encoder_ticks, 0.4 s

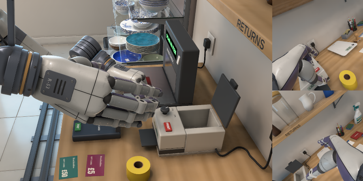R joints 32 65 13 135 -118 86 -70, 485 -312 1333, 63 64 -43, 69 -72 -6, 96, tips 15 -12 123, 21 106 124, 4 106 125, -13 107 122, -28 104 102. L joints 35 13 -43 119 14 -73 39, 541 -53 1085, 31 -37 -88, -85 31 -43, 56, tips 15 2 125, 15 -95 126, 6 -44 74, -10 -40 66, -21 -39 59. Torso joints 776. Camera 460 -711 1577, 9 83 -55, 99 -10 1
2414,2787,2197,3587,706,3021,1254,96,15,-12,123,21,106,124,4,106,125,-13,107,122,-28,104,102,2450,2193,1561,3398,2203,1221,2489,56,15,2,125,15,-95,126,6,-44,74,-10,-40,66,-21,-39,59,776

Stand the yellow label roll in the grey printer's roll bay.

2412,2786,2199,3586,707,3020,1252,96,15,-12,123,21,106,124,4,106,125,-13,107,122,-28,104,102,2510,2155,1401,3342,2180,1174,2461,56,15,2,125,15,-95,126,6,-44,74,-10,-40,66,-20,-39,59,776
